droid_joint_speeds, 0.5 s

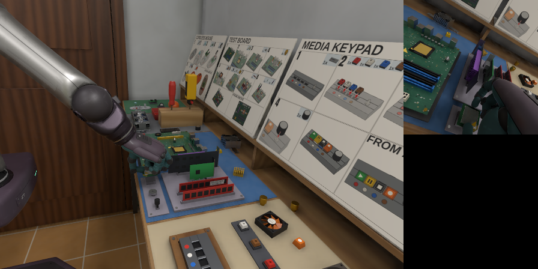R joints 27 10 -1 117 44 26 -52, 480 -127 29, 2 14 -99, 99 -14 0, 17, tips 17 25 107, 17 68 108, 6 44 64, -10 41 57, -22 40 52. Torso joints 506. Base. Camera 404 -673 372, 34 86 -38, 94 -34 6

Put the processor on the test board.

[-0.46, -0.20, -0.20, 0.02, -1.06, -0.21, 1.55, 0.98, 0.000, 0.000, 0.000, 0.000, 0.000, 0.000, 0.000, 0.002, -0.001, -0.002, 0.002, -0.002, -0.001, 0.002, -0.002, 0.000, 0.000, 0.000, 0.000]
